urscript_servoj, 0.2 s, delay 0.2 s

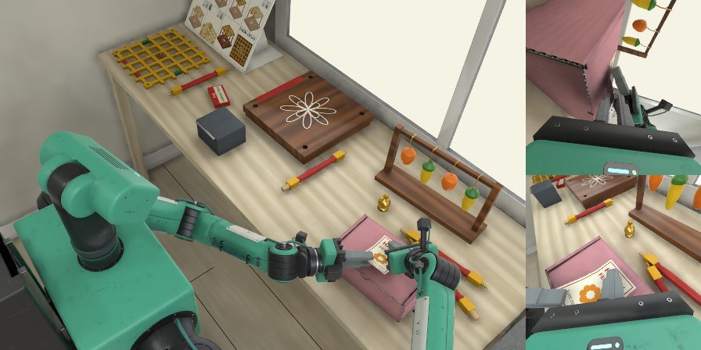R joints 65 53 -65 96 -76 52 -38, 671 -200 836, 31 71 -63, 92 -39 1, 0. L joints 40 2 -67 105 -22 -60 -30, 583 -191 848, 87 -48 -14, 17 1 99, 13. Torso joints 478. Base. Camera -14 -568 1894, 40 53 -75, 80 -60 0
servoj([1.1377, 0.9331, -1.1424, 1.6688, -1.3265, 0.9010, -0.6579]) # right
rq_move(255) # right
servoj([0.6949, 0.0316, -1.1612, 1.8353, -0.3912, -1.0519, -0.5204]) # left
rq_move(224) # left
set_torso([0.478])
set_base([0.000, 0.000, 0.0000])

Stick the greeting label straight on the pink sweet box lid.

servoj([1.1371, 0.9308, -1.1468, 1.6654, -1.3299, 0.9046, -0.6569]) # right
rq_move(254) # right
servoj([0.6804, 0.0452, -1.1663, 1.8770, -0.3964, -1.0753, -0.5278]) # left
set_base([0.000, 0.000, -0.0003])
